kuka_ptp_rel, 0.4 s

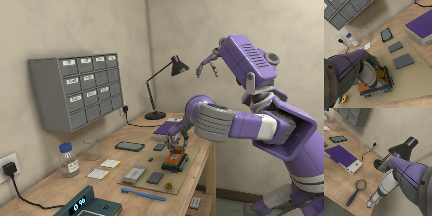R joints 64 126 -1 98 125 -78 6, 377 -423 313, 0 0 -100, 100 0 0, 96, tips 15 -12 123, 21 106 124, 4 106 125, -13 107 122. L joints 151 50 -106 135 69 -82 93, 464 130 66, 0 -1 -100, -99 -10 0, 35, tips 15 -22 124, 24 -72 125, 6 -72 125, -10 -40 66. Torso joints 314. Base. Camera 248 986 497, 30 -92 -26, -96 -29 -8

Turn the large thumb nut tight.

R: PTP_REL {A1 -0.02, A2 -0.03, A3 -0.05, A4 0.09, A5 -0.05, A6 0.07, A7 0.05}
L: PTP_REL {A1 0.22, A2 -17.18, A3 -1.94, A4 -13.51, A5 17.42, A6 -20.59, A7 44.18}
L: GRIP(26.3)
L: SET_thumb({thumb_x 0.7, thumb_y -6.7, thumb_z 0.0})
L: SET_index({index_x 0.0, index_y 6.8, index_z 0.0})
L: SET_middle({middle_x 0.0, middle_y 4.7, middle_z -0.2})
